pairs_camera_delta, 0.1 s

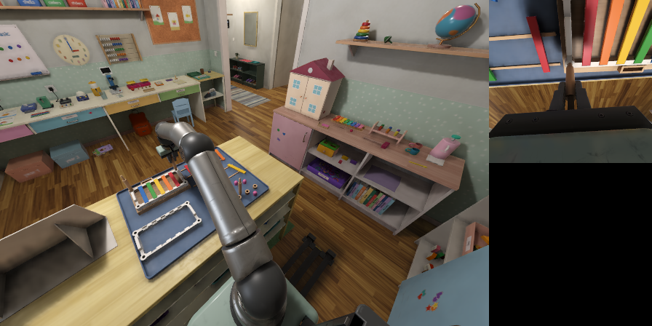R -404 -18 924, -19 58 79, -74 45 -50, 16. Base. Camera 733, 0 -75 -67

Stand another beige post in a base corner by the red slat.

position x=+0 y=+5 z=+5 rotation rx=-0.2 ry=+0.1 rz=-0.1 grip=-16 | base forward=+0 left=+0 turn_left=+0.0
